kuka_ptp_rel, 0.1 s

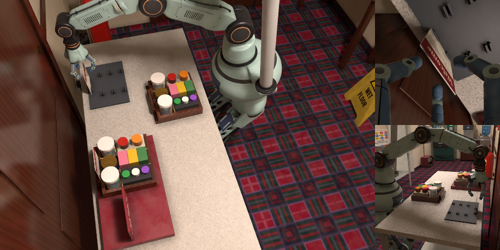R joints 6 50 52 1 69 -127, 642 -73 121, 0 0 -100, -50 87 0, 53, tips 0 -34 147, 30 17 147, -30 17 147. Torso joints 255. Base. Camera 432 1053 1260, -13 -54 -83, -97 23 0

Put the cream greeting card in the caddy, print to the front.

PTP_REL {A1 -0.03, A2 0.43, A3 0.67, A4 0.00, A5 -1.09, A6 0.01}
GRIP(45.5)
SET_thumb({thumb_x 0.0, thumb_y 1.8, thumb_z 0.0})
SET_index({index_x -2.2, index_y -1.3, index_z 0.0})
SET_middle({middle_x 2.1, middle_y -1.2, middle_z 0.0})
